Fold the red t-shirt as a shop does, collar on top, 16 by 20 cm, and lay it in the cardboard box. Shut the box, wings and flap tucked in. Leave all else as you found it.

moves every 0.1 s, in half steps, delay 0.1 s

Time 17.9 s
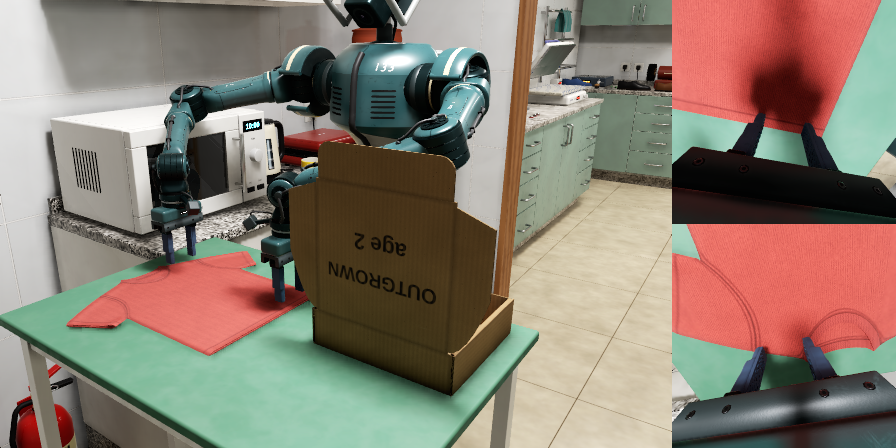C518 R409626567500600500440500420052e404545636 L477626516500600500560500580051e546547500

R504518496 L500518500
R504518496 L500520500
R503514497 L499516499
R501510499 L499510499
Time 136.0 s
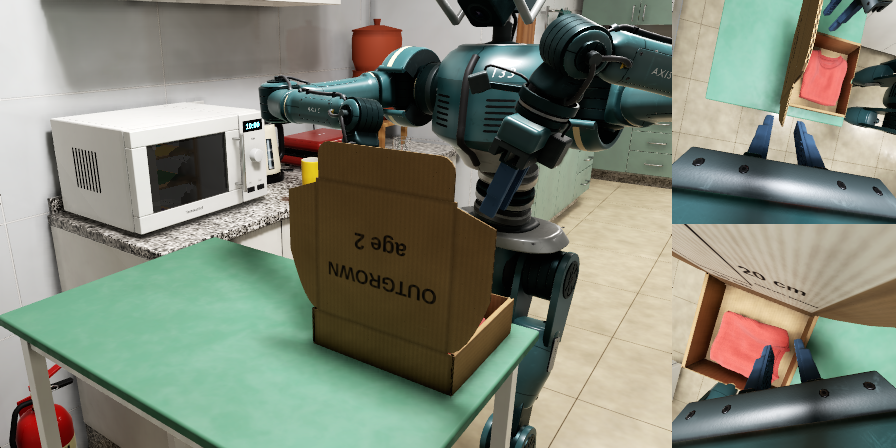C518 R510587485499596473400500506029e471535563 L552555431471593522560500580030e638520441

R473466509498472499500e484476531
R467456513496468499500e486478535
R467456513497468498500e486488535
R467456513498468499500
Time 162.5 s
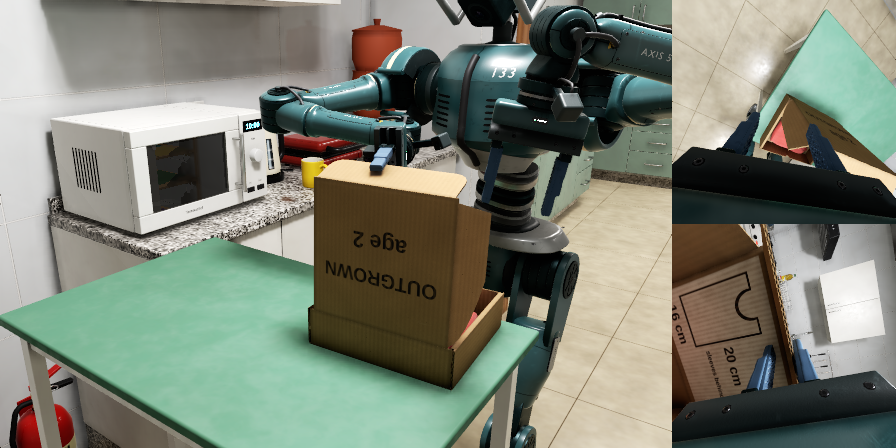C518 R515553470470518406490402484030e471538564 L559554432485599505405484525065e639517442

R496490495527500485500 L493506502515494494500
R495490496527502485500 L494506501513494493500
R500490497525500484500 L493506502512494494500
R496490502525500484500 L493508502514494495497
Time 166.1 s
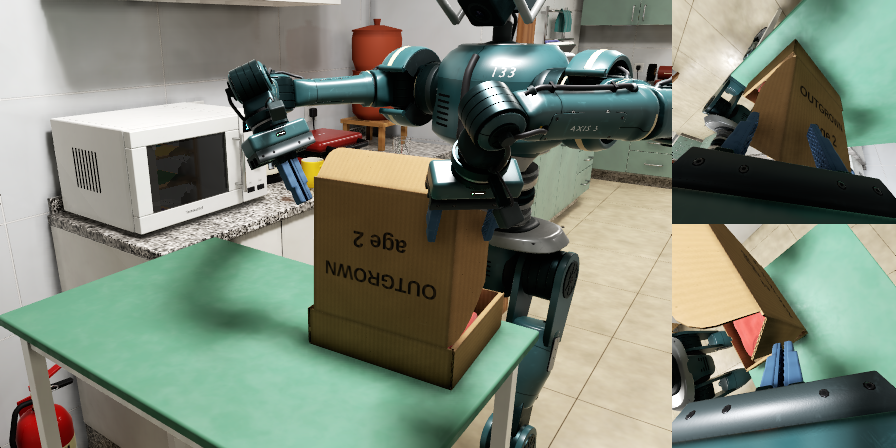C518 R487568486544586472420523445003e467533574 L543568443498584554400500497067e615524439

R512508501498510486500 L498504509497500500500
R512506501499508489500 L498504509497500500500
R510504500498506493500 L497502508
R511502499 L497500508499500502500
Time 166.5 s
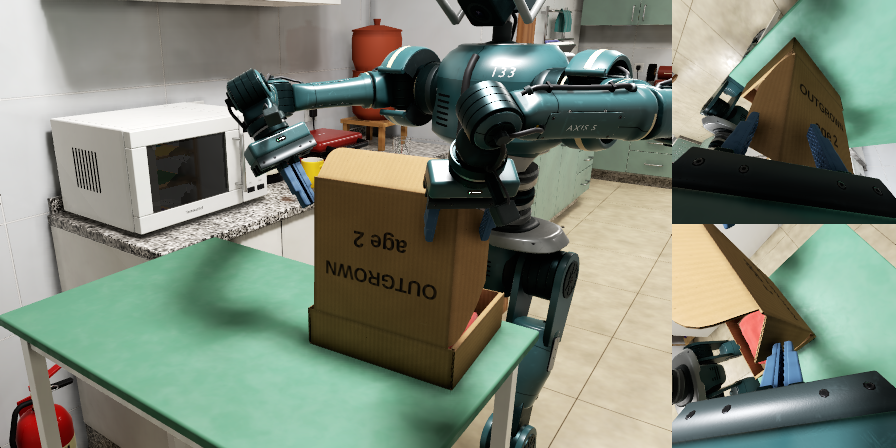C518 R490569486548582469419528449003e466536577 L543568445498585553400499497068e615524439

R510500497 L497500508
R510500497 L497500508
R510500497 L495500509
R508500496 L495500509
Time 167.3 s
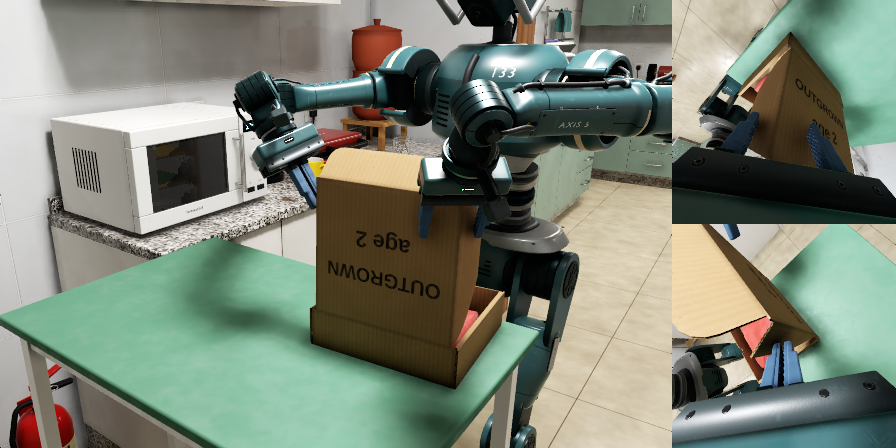C518 R493569485548582469419528449003e466536576 L541568448497585553400499497068e615524439

R508502496 L492502507
R506502495 L492502507
R505502494 L491502505
R505504494 L491502505
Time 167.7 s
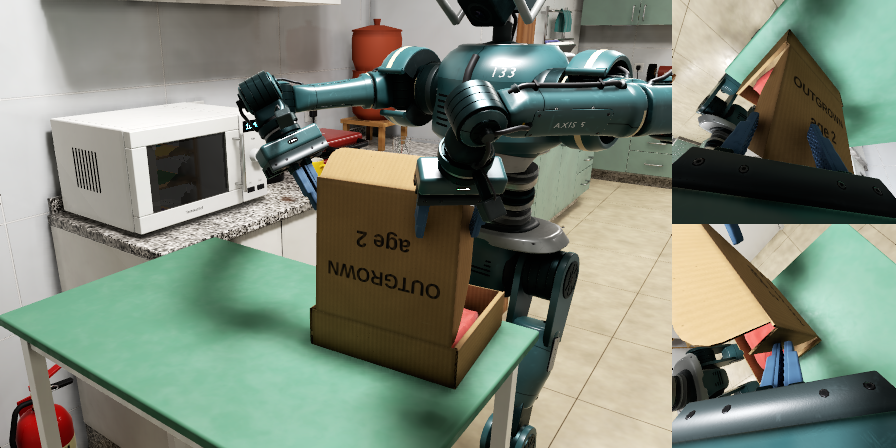C518 R494569484548582469419528449004e467536575 L540569449498585553400499497068e613523440

R506504492 L491502505
R506502492 L491502505
hold
hold
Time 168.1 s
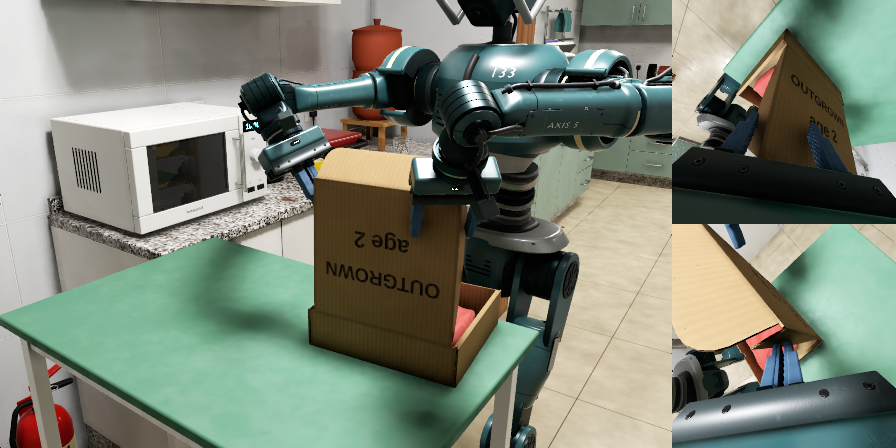C518 R495570483548582469419528449003e467536574 L539569450498585553400499497068e612523440

hold
hold
hold
hold
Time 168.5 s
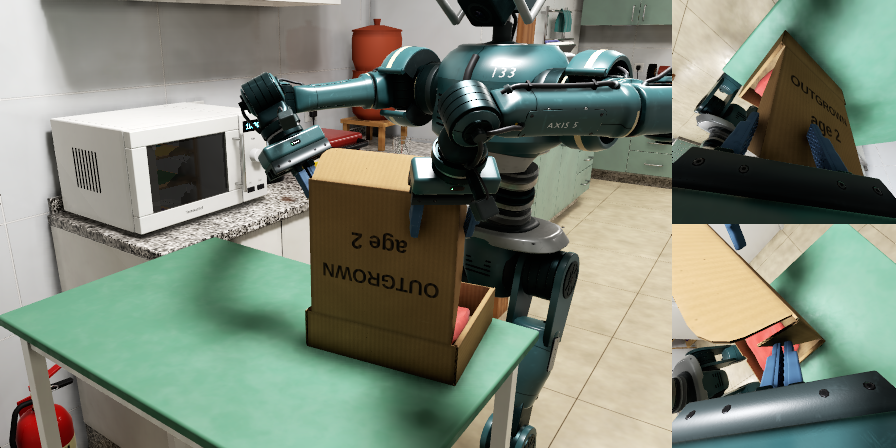C518 R495570483548582469419528449003e467536574 L539569450498585553400499497068e612523440

hold
hold
L501502498
R499500502 L505502496
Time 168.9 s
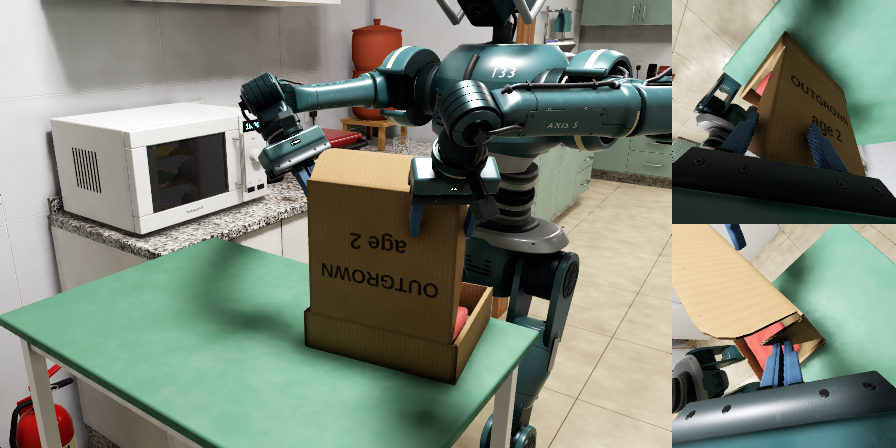C518 R495570483548582469419528449003e467536574 L539569450497585553400499497068e613524440

R492500504 L508502496
R488500506 L509500495
R485500506 L508500496
R487500507 L508498496
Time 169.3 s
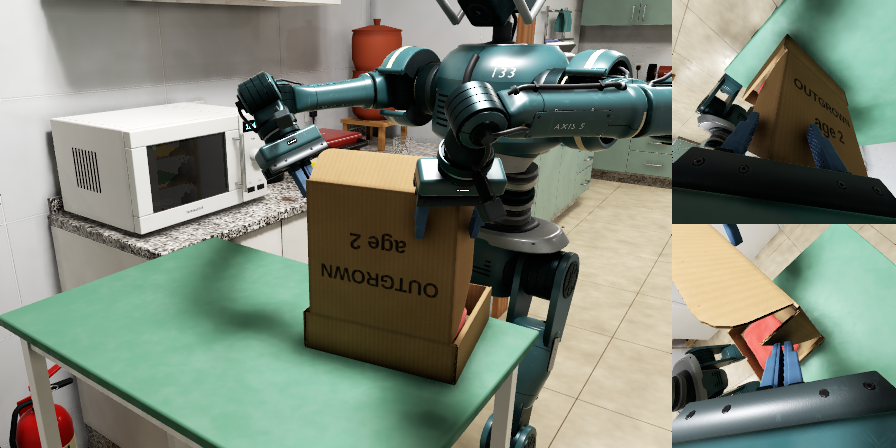C518 R493570484548582469419528449003e467537575 L541569448497585553400499497068e614524439

R487500507 L508498496
R487500507 L509498495
R484500508 L509498495
R484498508 L509498495
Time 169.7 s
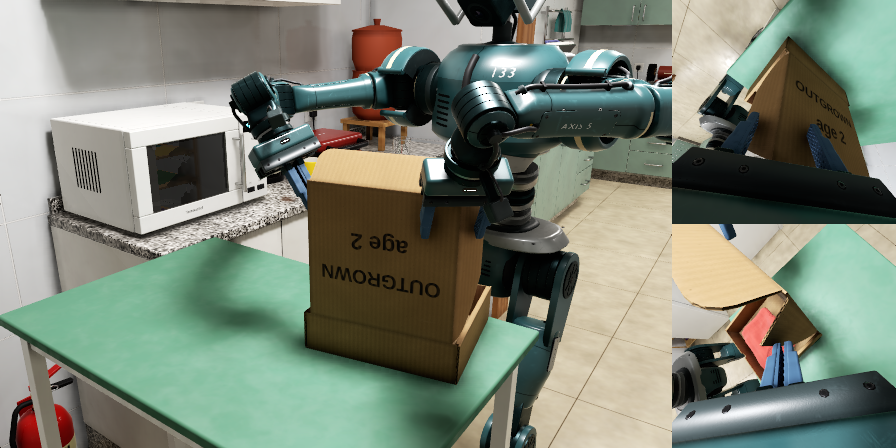C518 R489570486548582469419528449003e466537576 L543569447497585553400499497067e616524439

R484498508 L509500495
R484500508 L509500495
R485500509e497492510 L509500495
R485500509 L509500495
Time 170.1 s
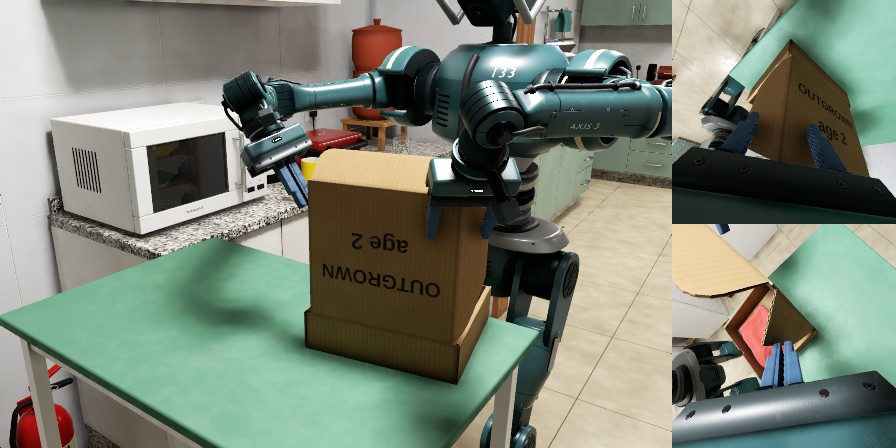C518 R487570487548582469419528449003e466536578 L545569446497585553400499497067e618524439

hold
R496500502 L501500498
hold
hold
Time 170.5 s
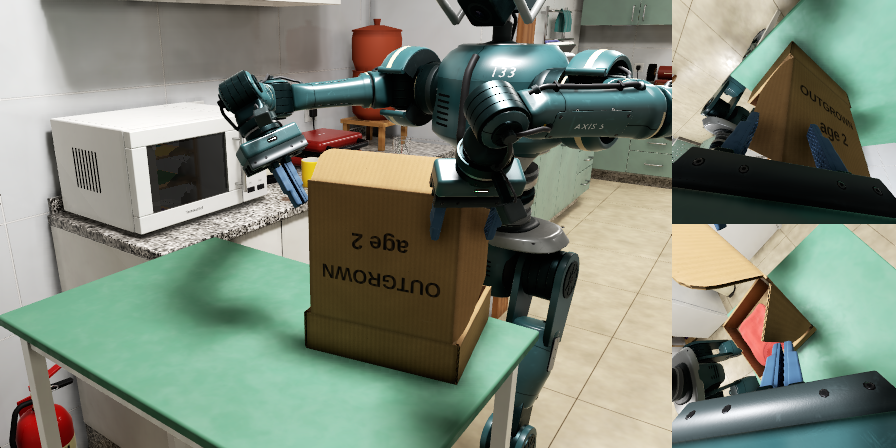C518 R485569488548582469419528449003e465536579 L545569446497585553400499497067e618524439

R501500496499486502540 L502500501500498500508
R499498492496474505540
R499498489494468508539 L503500500501498498500
R499498489494468508500 L502500501501496498500
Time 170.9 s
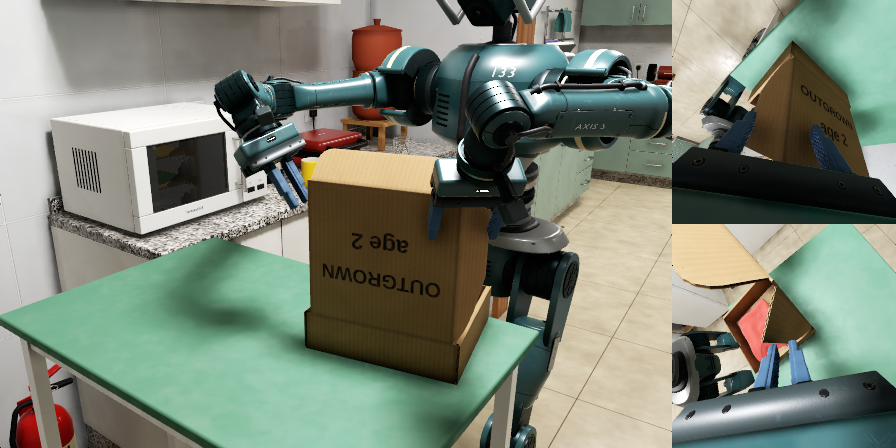C518 R485569487550583474427524436024e467535574 L546569446497585553400499495075e619524439

R497498490497470508500
R497498490497470508500 L502500501502498501500
R497500490494468508500 L503500500502496501500
R497500490494468508500 L503500500
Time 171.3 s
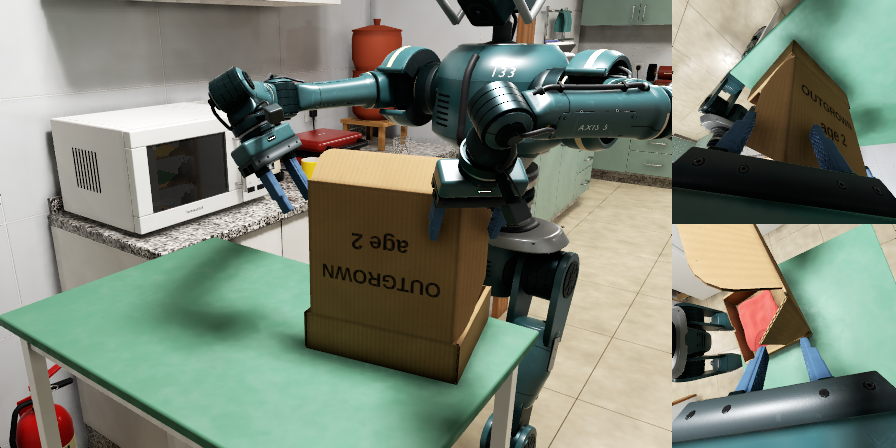C518 R484569485550585483443518420045e469534566 L546569446495584554400499493075e620524439

R497498490494470508500 L502498501500498500500
R496498489495470506500 L502500501501496498500
R496498489497470508500
R497498490495468509500 L503500500500498500500
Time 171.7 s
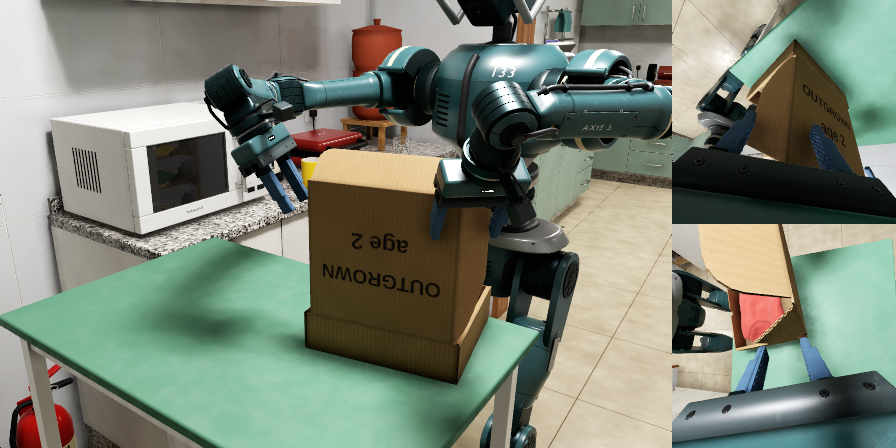C518 R483568482548588493466511407045e473533559 L546569446495584554400500490075e621524439

R501500488494468508500 L502500501500496500500
R507500488495470506500
R508500486497470508500e519484469
R508498486494470508500e519482472 L502500501500498500500
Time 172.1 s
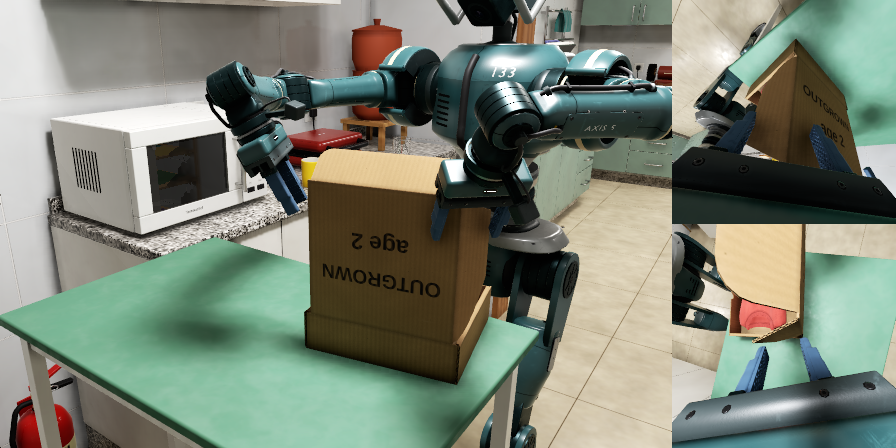C518 R484568480545590500485507401045e477530552 L547568446494584554401500489075e622524439

R507498488494470508500
R507500488495470506500 L502498501501498498500
R508498486495470506500 L500498500501496498500
R508500486495470509500 L500500500
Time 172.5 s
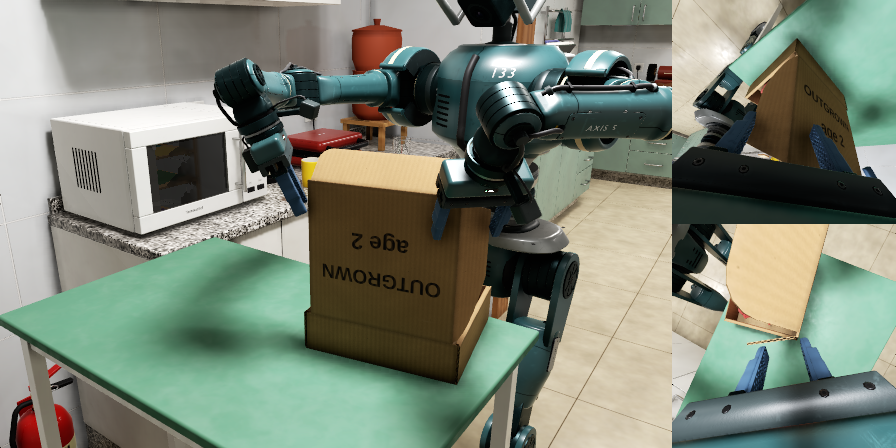C518 R486568477539592506508503400045e482528546 L547568447493584554401501486075e622524439

R507498485495470509500 L502500501500498500500
R505498486495472506500 L502500501500498500500
R503500492498482503500
hold
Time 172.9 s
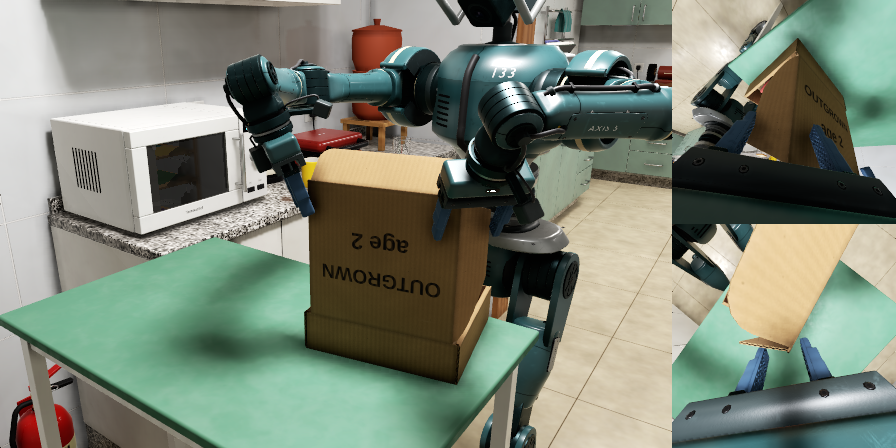C518 R487568474533594510527501404045e487526541 L547568447492584554401501485075e623524439

R500500500
hold
hold
R504500505497500500500 L504500505499500502500
R509502512494500501500 L506502512498500503500
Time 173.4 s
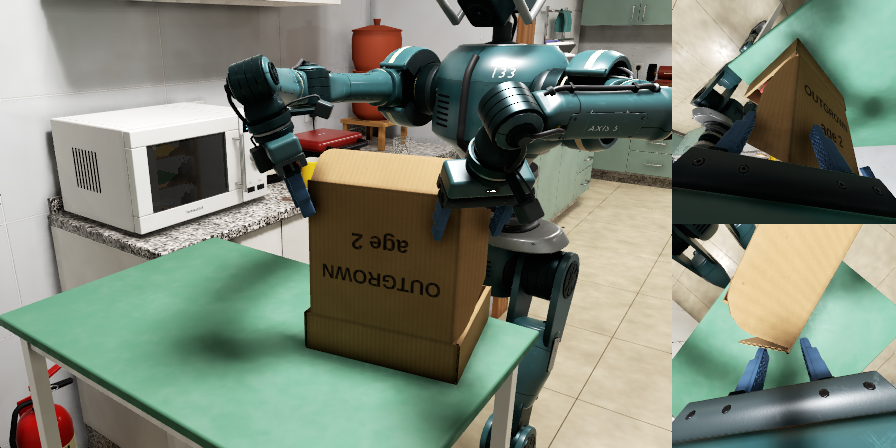C518 R488568475533594509527500404045e486526542 L547568447492584554401500485075e623524439

R509502517493500500500 L505502516498500506500
R509502517493500500500 L506502515498500506500
R509502515494500501500 L507502513498500503500
R510502513494500501500 L506502515498500503500
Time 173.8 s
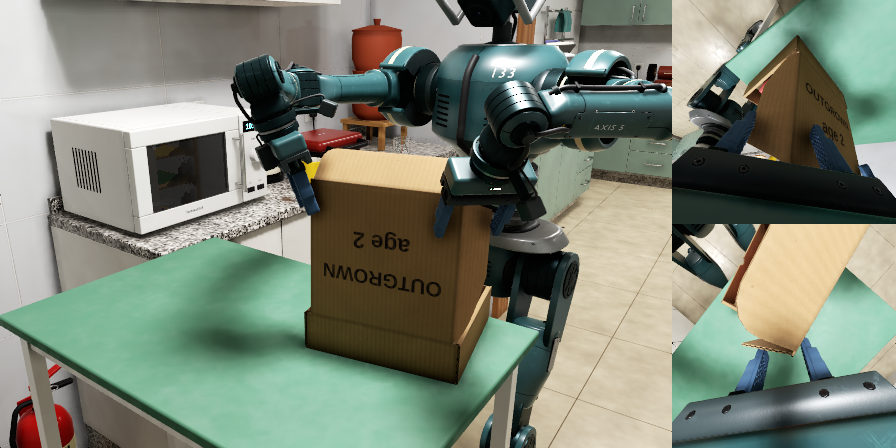C518 R490568478532595504527495404045e480528549 L549569451489585552401496485075e627525439

R513502513493500500500e480502523 L499502517496500505500
R514502511494500498500e483504525 L495502519496500505500
R515504509493500500500e485506519 L493504520496500505500
R514504508493500500500e486508522 L493504520499500504500
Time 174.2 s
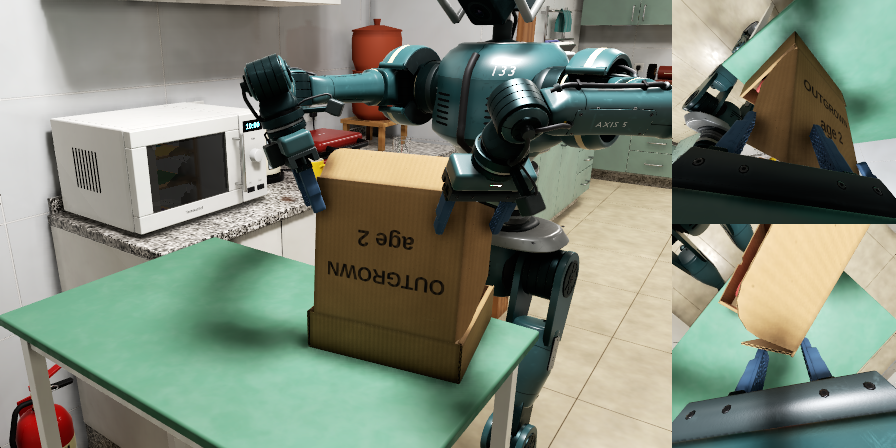C518 R493569480532595499527490404045e476530554 L548570454486586550401493485076e629525439

R514502508493498500500e487506520 L491502518498500506500
R515504509493498500500 L493504520496500505500
R515504509493500500500 L493504520496500505500
R515504509493500500500 L494504518498500506500
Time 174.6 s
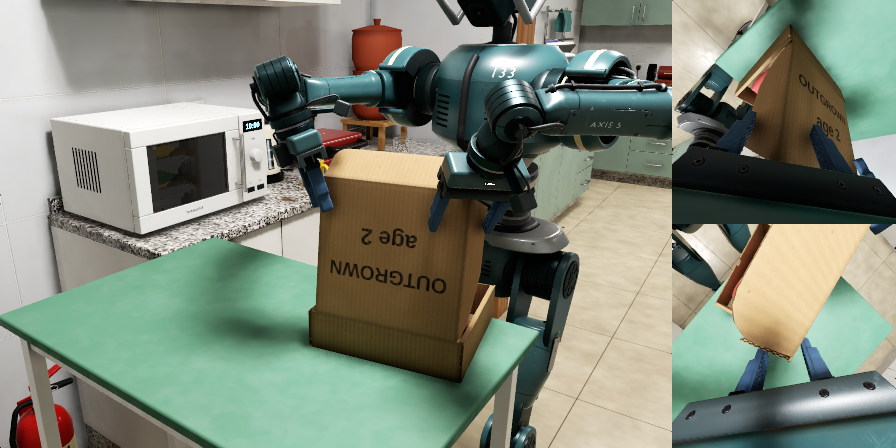C518 R495569482532595495528486405045e473531559 L547570458484586548402489486076e630525439

R515506509493498500500 L494506521498502506500
R515508509493498500500 L494506521496502505500e504492501
R515508509493500500500 L493508522495500506500e504494501
R514506511491500498500 L494508521497500508500
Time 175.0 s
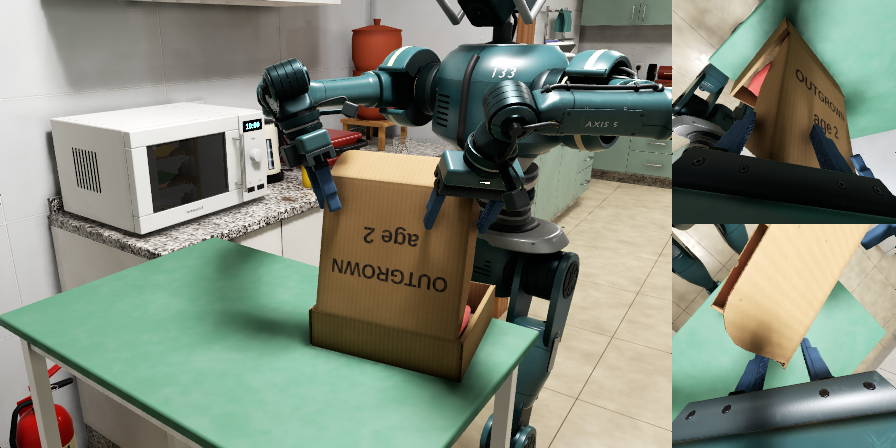C518 R498571484532594490529480406045e471533563 L546571462481587546402485487076e631524439

R510504507 L497504513
R504502501497500500500
hold
hold
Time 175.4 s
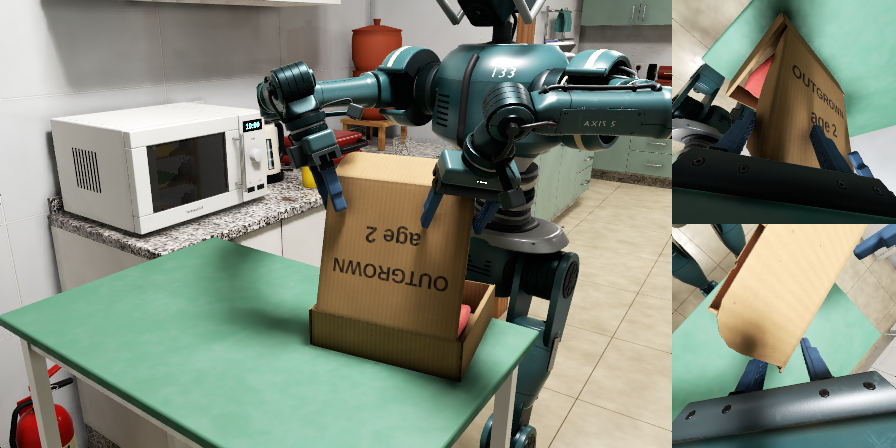C518 R500571486532594487529477407045e470534565 L545572465479587545402483487076e632525439

R502504504498500499500 L500504503499500502500
R502506507496500499500 L502506507498500503500
R504508508494500501500 L503508510499500504500
R504508508494500501500 L503508510499500504500
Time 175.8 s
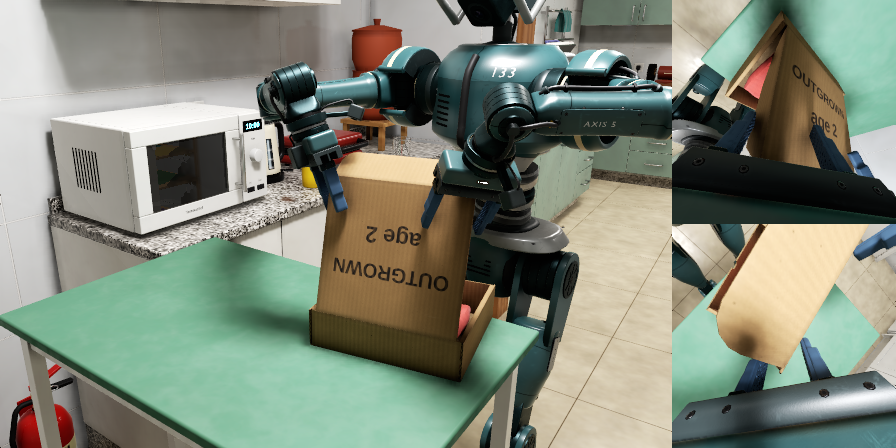C518 R500572487532594485529475408045e469535567 L546573466478587544403481488076e633525440

R506510512493498500500 L506512512498502506500
R509514517490498500500 L508516516497502508500
R511516519487498500500 L510516520497502508500
R511516519487498500500 L508516519495504509500
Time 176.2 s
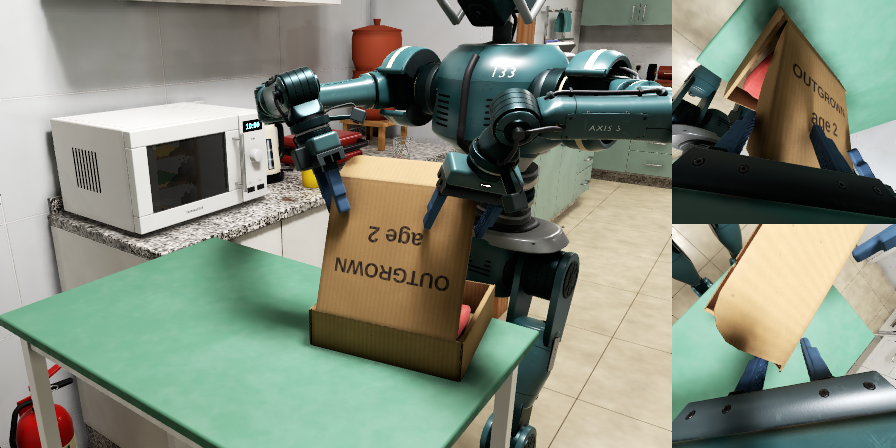C518 R502574490532592479530469410045e467538574 L547575469474586543403476489076e637527440

R509516517487498500500 L508516519495504509500
R509516517489496501500 L508516519497502508500
R509516517489496501500 L508516519497502508500
R509516515487498500500 L507516518497504508500
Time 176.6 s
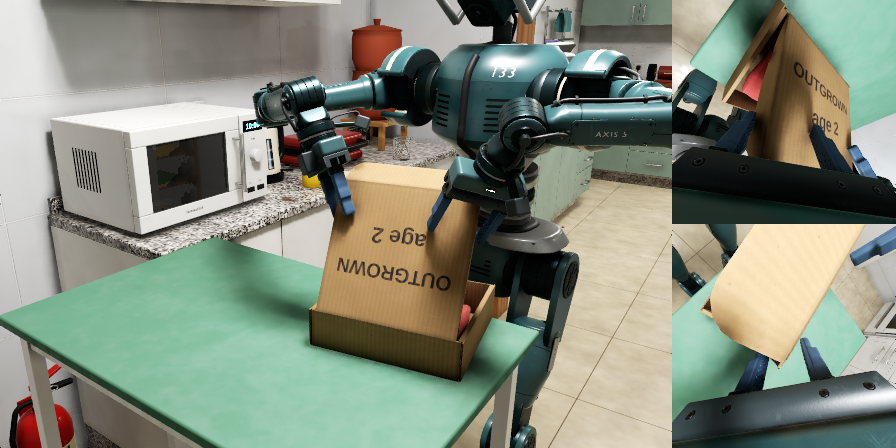C518 R504577495531590470533460414045e466541581 L549579473469586541405469493076e641528441

R509514515490498500500 L506514515497504508500
R507514513492498501500 L505514514498504506500
R507514510492498501500 L505514514496504505500
R507514510490498500500e498504526 L505514514496502505500
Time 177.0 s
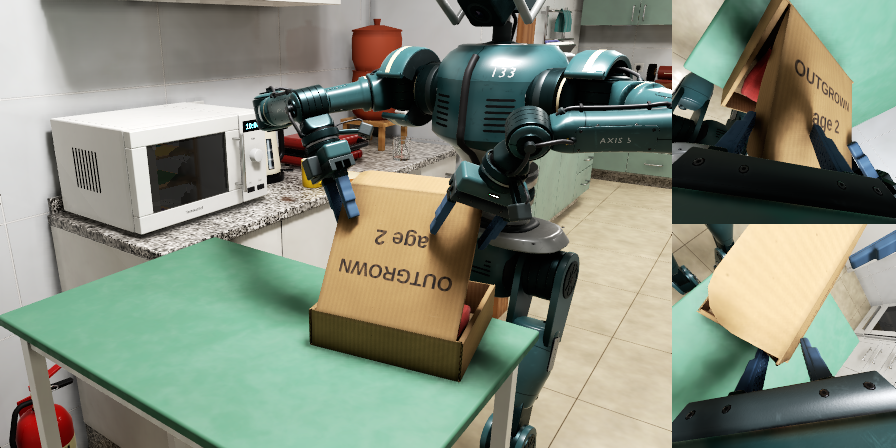C518 R506580498531588464534454418045e465544587 L551582476466585539407465496076e643530441

R507514510490496500500 L506514512498502506500
R506514512492496501500 L506514512498504506500
hold
hold
